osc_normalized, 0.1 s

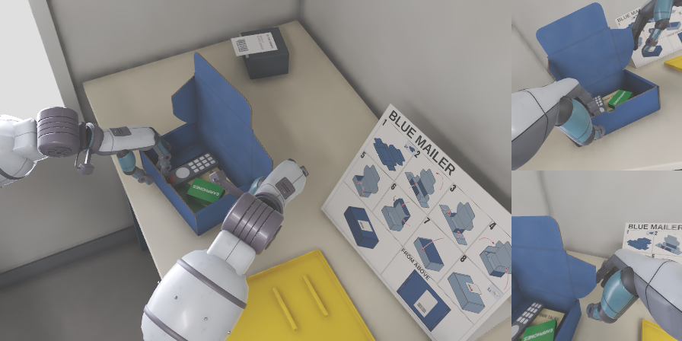R 777 -147 143, 14 57 -81, 99 -2 16, 50, tips 21 23 153, 30 93 155, 5 93 154. L 628 82 67, 21 -18 -96, -98 1 -22, 17, tips 22 -39 153, 30 -77 154, 6 -77 155. Base. Camera 290 -752 1141, 38 51 -77, 80 -60 0

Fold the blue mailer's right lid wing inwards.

[0.000, 0.000, 0.000, 0.000, 0.000, 0.000, 0.17, 0.000, 0.000, 0.000, 0.000, 0.000, 0.000, 0.000, 0.000, 0.000, 0.000, 0.000, 0.000, 0.000, 0.000, 0.000, 0.71, 0.000, 0.000, 0.000, 0.000, 0.000, 0.000, 0.000, 0.000, 0.000, 0.000, 0.000, 0.000]
